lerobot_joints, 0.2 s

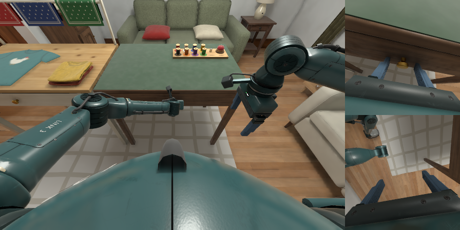R joints 83 61 -78 128 92 -97 -23, 349 -224 905, -2 0 -100, 100 -1 -2, 100. L joints 67 4 -107 63 18 -55 96, 623 -3 695, 77 -1 -64, -1 -100 0, 64. Torso joints 318. Base. Head 0 52. Camera 104 0 1238, 62 0 -79, 0 -100 0
{"right_j1.pos": 83.2, "right_j2.pos": 61.0, "right_j3.pos": -77.8, "right_j4.pos": 128.0, "right_j5.pos": 92.2, "right_j6.pos": -97.0, "right_j7.pos": -22.8, "right_grip.pos": 91, "left_j1.pos": 66.9, "left_j2.pos": 4.2, "left_j3.pos": -106.9, "left_j4.pos": 62.6, "left_j5.pos": 18.2, "left_j6.pos": -54.6, "left_j7.pos": 96.3, "left_grip.pos": 58, "t1.pos": 317.5, "forward.pos": 0.0, "left.pos": 0.0, "turn_left.pos": 0.0, "pan.pos": -0.1, "tilt.pos": 52.0}

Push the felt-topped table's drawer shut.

{"right_j1.pos": 83.2, "right_j2.pos": 61.0, "right_j3.pos": -77.8, "right_j4.pos": 128.0, "right_j5.pos": 92.2, "right_j6.pos": -97.0, "right_j7.pos": -22.8, "right_grip.pos": 91, "left_j1.pos": 67.1, "left_j2.pos": 5.2, "left_j3.pos": -106.7, "left_j4.pos": 65.8, "left_j5.pos": 17.5, "left_j6.pos": -56.7, "left_j7.pos": 97.0, "left_grip.pos": 62, "t1.pos": 317.5, "forward.pos": -0.2, "left.pos": 0.0, "turn_left.pos": 0.0, "pan.pos": -0.1, "tilt.pos": 52.0}
